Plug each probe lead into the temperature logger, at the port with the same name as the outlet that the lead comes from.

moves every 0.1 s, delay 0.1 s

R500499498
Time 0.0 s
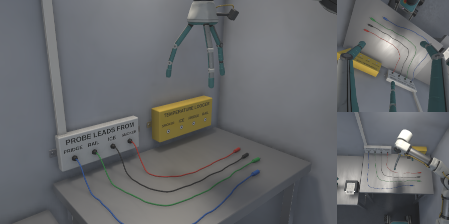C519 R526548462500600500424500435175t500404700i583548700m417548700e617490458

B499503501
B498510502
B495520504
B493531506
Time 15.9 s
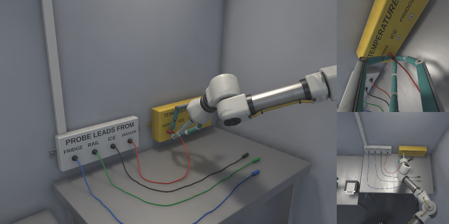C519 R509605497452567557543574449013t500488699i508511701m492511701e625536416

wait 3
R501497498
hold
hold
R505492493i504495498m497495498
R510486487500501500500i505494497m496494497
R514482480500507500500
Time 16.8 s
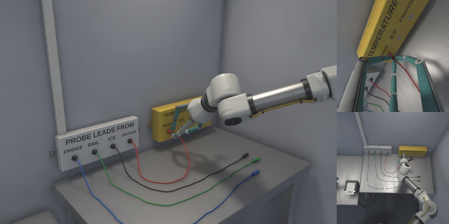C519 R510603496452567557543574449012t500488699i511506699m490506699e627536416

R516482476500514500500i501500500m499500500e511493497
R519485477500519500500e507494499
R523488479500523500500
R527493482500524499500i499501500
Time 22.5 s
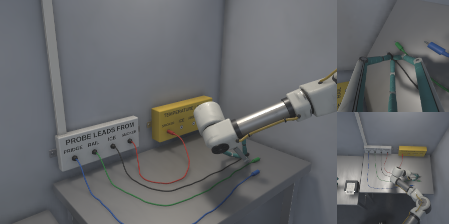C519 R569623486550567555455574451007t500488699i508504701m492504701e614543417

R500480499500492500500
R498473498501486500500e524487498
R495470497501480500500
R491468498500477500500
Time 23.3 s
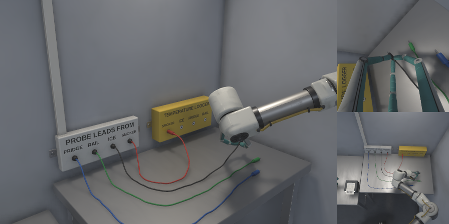C519 R563608487528567569475574438008t500488699i508505701m492505701e631537415

R479476502500474500500
R477479504501474500500
R475483505501474500500
R474486506501475500500
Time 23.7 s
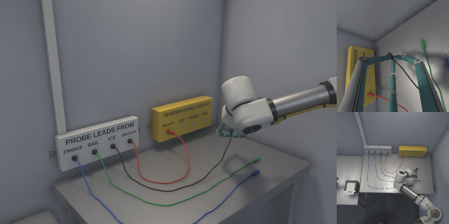C519 R555601489507567574494574433008t500488699i508505701m492505701e638536413

R473490507500475500500e514498496
R472494507500475500500
R472497508500474500500
R472498509500474501500i493500498m506500498
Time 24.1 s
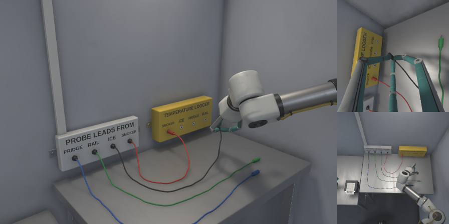C519 R547599491490567574510574434008t500488699i508505701m492505701e641536412

R472501510500474501500
R473503511501474501500i494500498
R476508513501475500500
R479512515501476500500
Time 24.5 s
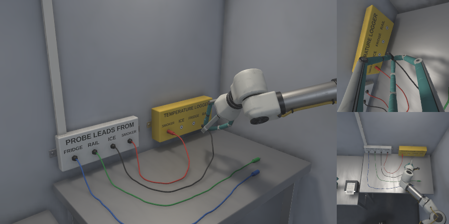C519 R535600495467567566530574440009t500488699i508506701m492506701e643537412

R482515517500480500500
R483515518500485501500
R485510517500491501500
R487505514e482505506
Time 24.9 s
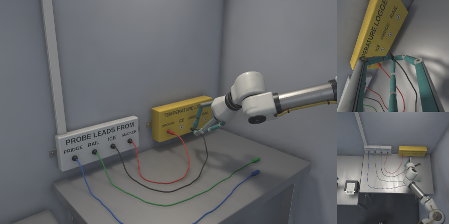C519 R528605500454567558542574448009t500488699i508506701m492506701e639537413

R491501509
hold
hold
hold
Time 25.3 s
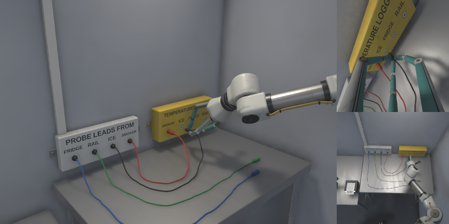C519 R525606503452567557543574449009t500488699i508506701m492506701e636538414

hold
hold
hold
R499499498
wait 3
R498497499
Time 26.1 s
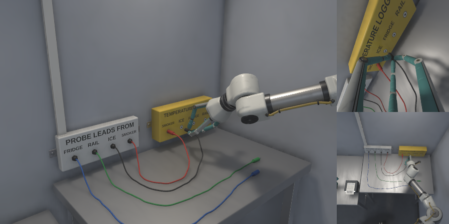C519 R525606504452567557543574449009t500488699i508506701m492506701e636538414

R497496499
R495496501
R495496502
R496496504
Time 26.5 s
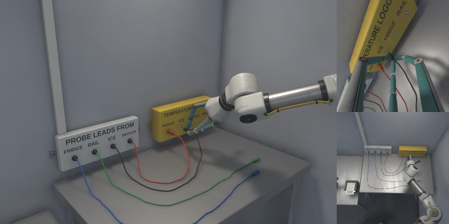C519 R523606504452567557543574449009t500488699i508506701m492506701e635538414

R496496505
R496496506
R495496507500499499500
R493495508
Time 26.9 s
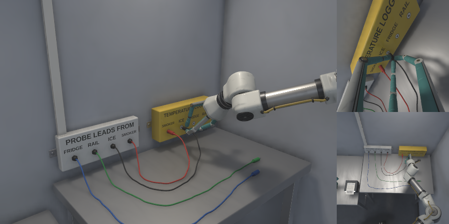C519 R522605506452567557543574449011t500488699i508508701m492508701e632537415

R492495508
R492496507501500500500
R491495508i495496498m505495498
R490495508i496494498
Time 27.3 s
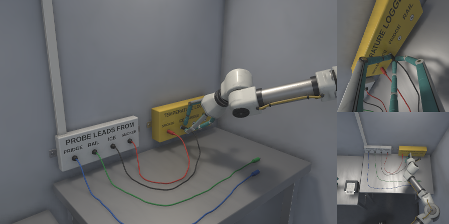C519 R521604508452567556544574449015t500488699i508512701m492513701e629537415

R490495509i496492498m504491498
hold
R494496505i495493499m505492499
Rm503495499
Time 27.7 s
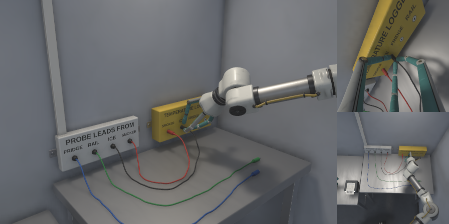C519 R520604509453568556544574449018t500488699i508515701m491515701e627536416

hold
hold
hold
R497500500
R500502496
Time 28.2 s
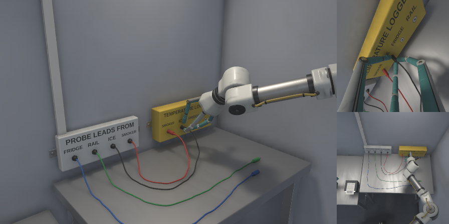C519 R520603510453568556544574449020t500488699i507516701m491517701e627536416

R503503493
R506503491i495492499m503495499
Ri495496499m503498499
R503500494i494499499m503501500
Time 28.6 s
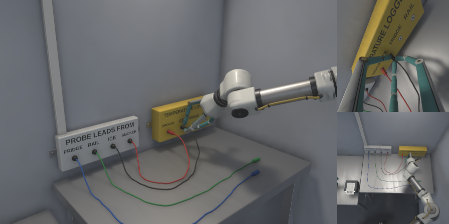C519 R521605508452567557544574449013t500488699i508509701m491511701e629537415

Ri495501499
Ri496501499m502500500
Rm502498499
hold
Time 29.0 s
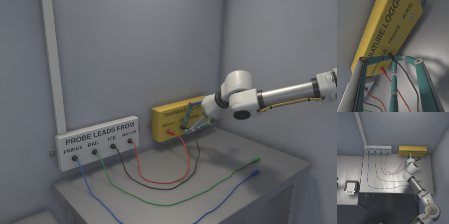C519 R521605508452567557544574450013t500488699i507508701m491511701e631538415

R501497497i504498498m498495498
R505492492i505497498m497495498
R509486487500501500500i505498498m497495498
R513483481500507500500i502500500m499500500
R515483477500514500500i500501500
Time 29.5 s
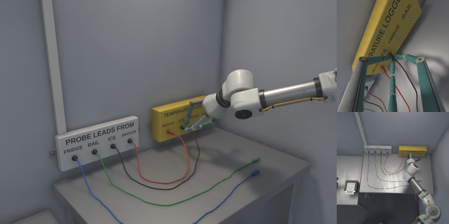C519 R523603505452567557543574449013t500488699i512506699m488505699e635537414

R517486476500520500500i499501500
R518489475500523500500i499500500
R521492476500525500500
R522495476500525500500e499498500
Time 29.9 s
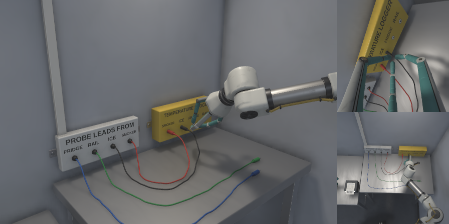C519 R528599500463567564534574442013t500488699i512507699m488506700e637537414

R523498477500526500500e493497502
R522499478500526500500
R523500478501525500500
R523501479501525500500
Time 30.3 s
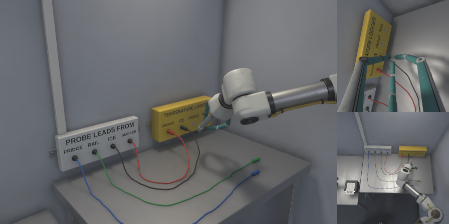C519 R538599492485567573514574434013t500488699i511506699m488506700e636536414

R523502479500525500500
R523502479500525500500
R523503480500525499500
R523503480500525499500e481497504
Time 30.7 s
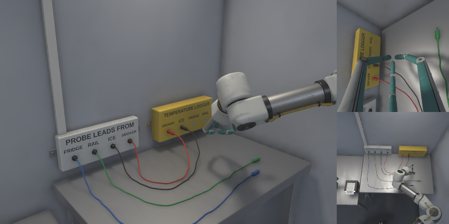C519 R547600487504567574495574433013t500488699i511506699m488506700e632537415

R523504481500526499500
R523504481500526500500
R523505482500526500500
R524507483500525500500
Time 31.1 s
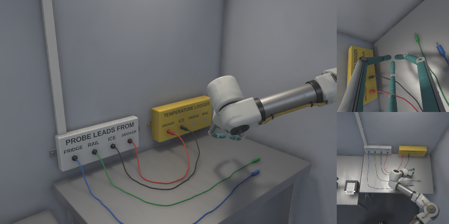C519 R554602481522567571480574436013t500488699i511506699m488506700e627536416

R523508484500525499500
R523511485500525499500
R521515487500525500500
R519519490500525500500
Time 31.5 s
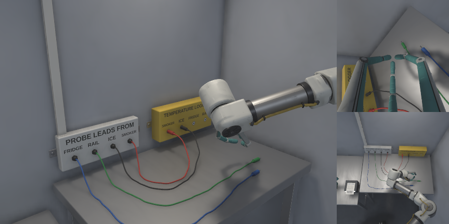C519 R564605476543567560461574446013t500488699i511506699m488506700e621538416

R515523495500523500500
R510526499500519500500e477511502
R507527502500512500500e484510501
R506523502
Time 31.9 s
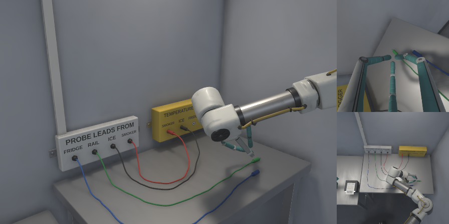C519 R570613474556567548449574456013t500488699i511506699m488506700e615541417

R504515501
R503507500500501500500
hold
hold
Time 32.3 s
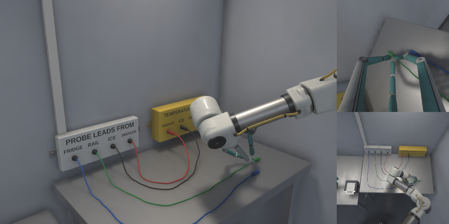C519 R571618474558567546448574458013t500488699i511506699m488506700e614542417

R500499498
hold
R501499499
R505499504
R511501509
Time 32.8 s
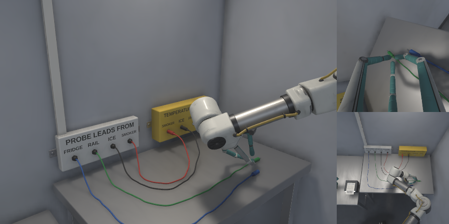C519 R571619475558567546448574458013t500488699i511506699m488506700e614543417

R513505510
R512509509500501500500
R508511505
R504511502
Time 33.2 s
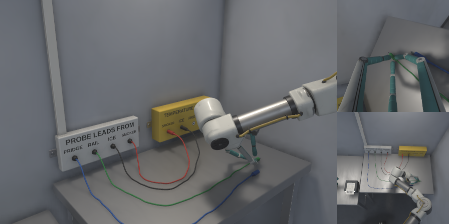C519 R575621478559567545447574458013t500488699i511506699m488506700e616544417

R502508500
hold
hold
Rm500502500
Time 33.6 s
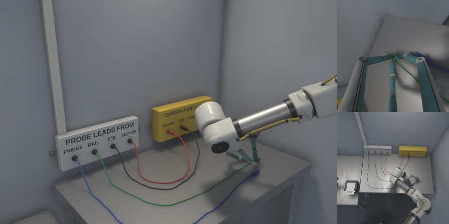C519 R575623478559567546447574459012t500488699i511505699m489505699e616545417

Ri500502501
hold
Ri496500501m504500501
Ri495501501m505501501
Ri495502501m506502501
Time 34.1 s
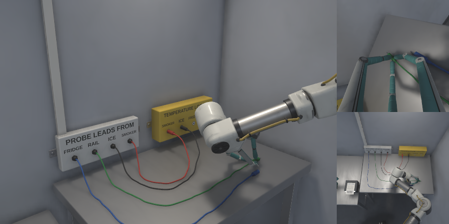C519 R575623478559567546447574459009t500488699i509504700m490504699e616545417

Ri494503501m506503501
Ri493503500m507503500
Ri491502499m508502499
hold
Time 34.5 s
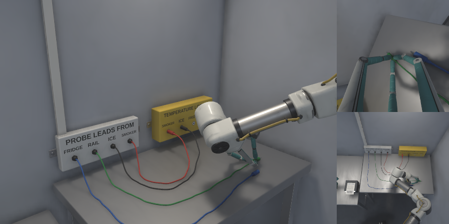C519 R575623478559567546447574459007t500488699i508504701m492504701e616545417

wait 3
R501495499
R501489499500498500500
R501480500500492500500
R500473501501485500500
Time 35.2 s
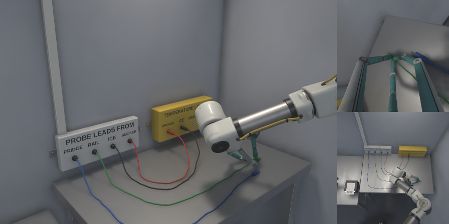C519 R576622479558567546448574458009t500488699i507506702m492506702e618544417

R499470504501479500500
R498470506500476500500e536486495
R497471510500475500500
R496471512500475500500
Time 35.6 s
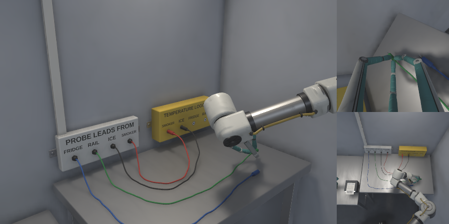C519 R574613481546567558458574448009t500488699i507506702m492506702e628540416

R495473514500474500500
R494474516501474500500
R494477519501474500500
R493479521501474500500
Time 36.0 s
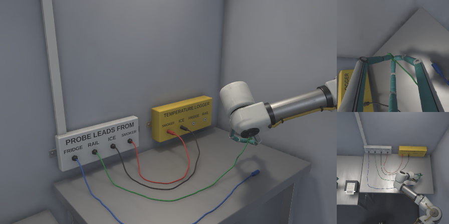C519 R572606486531567567472574439009t500488699i507506702m492506702e637539414

R492483523501474500500
R491485525501474500500
R491489526501474500500
R491491527500474500500
